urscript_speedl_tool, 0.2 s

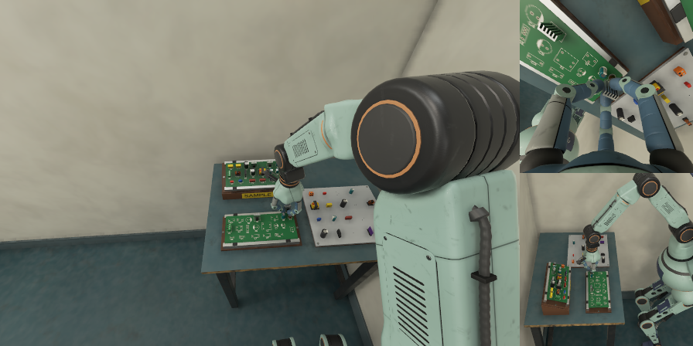R 93 608 403, 4 100 2, 96 -4 28, 11, tips 0 -12 145, 13 7 147, -12 6 147. Base. Camera 685, 0 73 69, 100 0 0

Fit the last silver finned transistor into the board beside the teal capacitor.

speedl(in_tool([0.034, -0.138, 0.035, 0.01, -0.03, 0.67]), a=5)
rq_move(255)
set_thumb([0.000, 0.000, 0.000])
set_index([0.000, 0.000, 0.000])
set_middle([0.000, 0.000, 0.000])
set_base([0.000, 0.000, 0.00])
